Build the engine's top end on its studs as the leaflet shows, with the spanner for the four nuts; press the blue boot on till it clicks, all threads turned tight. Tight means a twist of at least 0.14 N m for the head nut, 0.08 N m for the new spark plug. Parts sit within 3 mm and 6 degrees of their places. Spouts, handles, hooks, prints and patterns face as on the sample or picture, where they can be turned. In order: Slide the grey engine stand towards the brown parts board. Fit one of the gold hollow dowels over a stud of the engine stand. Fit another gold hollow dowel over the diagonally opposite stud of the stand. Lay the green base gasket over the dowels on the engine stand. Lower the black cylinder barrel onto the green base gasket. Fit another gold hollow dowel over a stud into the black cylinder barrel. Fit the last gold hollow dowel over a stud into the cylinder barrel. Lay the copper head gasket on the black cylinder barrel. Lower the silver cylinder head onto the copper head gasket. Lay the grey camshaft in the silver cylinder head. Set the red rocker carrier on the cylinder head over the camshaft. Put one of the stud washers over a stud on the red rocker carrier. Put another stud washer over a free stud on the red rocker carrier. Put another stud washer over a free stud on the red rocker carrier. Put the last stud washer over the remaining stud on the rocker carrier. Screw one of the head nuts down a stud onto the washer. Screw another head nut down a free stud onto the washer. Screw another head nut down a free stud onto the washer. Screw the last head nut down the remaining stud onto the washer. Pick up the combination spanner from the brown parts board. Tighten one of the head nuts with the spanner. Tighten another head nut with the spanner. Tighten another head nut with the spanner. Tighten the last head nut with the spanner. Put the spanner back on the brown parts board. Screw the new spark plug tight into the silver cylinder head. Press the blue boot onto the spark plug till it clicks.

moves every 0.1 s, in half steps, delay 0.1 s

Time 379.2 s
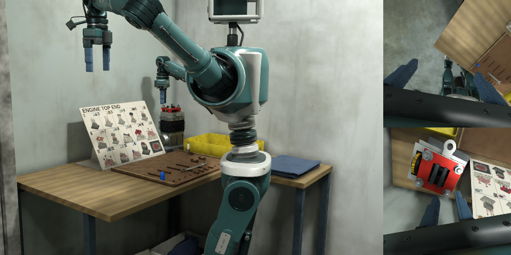C511 R461566790500600501485501401030e518536745 L425516582500600500521500598110e469474522

R523488425500464500500e568516516
R527506415500448500500e588500519
R527518415500438500500e588480519
R524520421498436500500e577466515
R520522428498436500500e559466510
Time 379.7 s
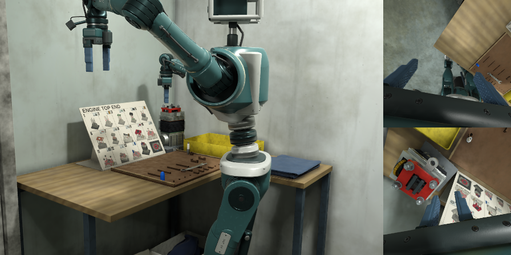C511 R467565770499600503526503403030e538534749 L426516582500600500521500598110e469474522

R519522434498436500500e546472506
R517522438498436500500
R516520440498438500500
R516520442498438500500
R517520446498438500500
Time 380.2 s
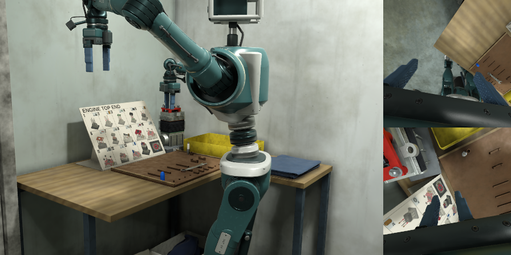C511 R472570754498600502571503430030e547529750 L425516582500600500521500598110e469474522

R517520448500438500500
R515518448500438500500
R515518450498438500500
R515520450498438500500
R512520451500438502500
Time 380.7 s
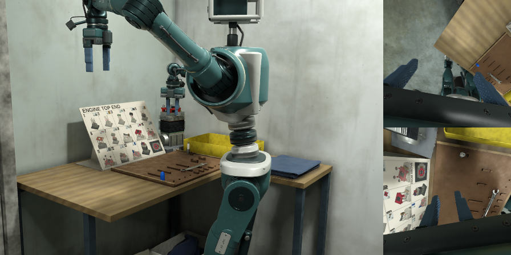C511 R476575740497600501598503481030e552524750 L425516582500600500521500598110e469474522

R512522451500436502500
R514520452500436500500
R514520452498438500500
R514522452498438500500
R514522454500438500500
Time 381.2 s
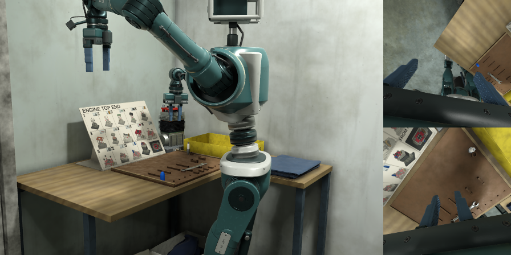C511 R480581725496600498590504544030e553523750 L425516582500600500521500598110e469474522

R514522454500438500500
R514522452498438500500
R512524451498438500500
R514524452500438500500
R515526450500438500500
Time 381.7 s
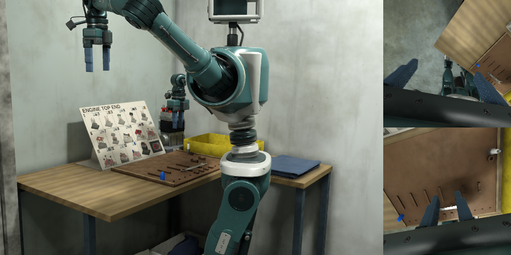C511 R484587714498600497555504583030e552527750 L425516582500600500521500598110e469474522

R515526450500438500500
R517528450498438500500
R517528450498438500500
R515530448500438500500
R515532446500438500500
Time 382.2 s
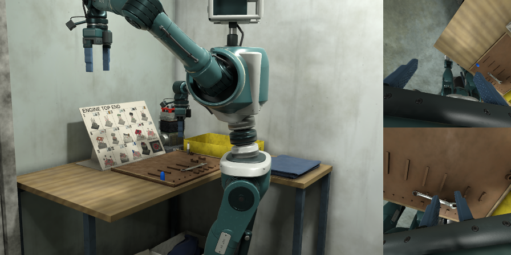C511 R488594700500600496500504600030e547537749 L425516582500600500521500598110e469474522

R516536444500438500500
R518538442498438500500
R518544440498438500500
R519550438500438500500
R518554442500444500500
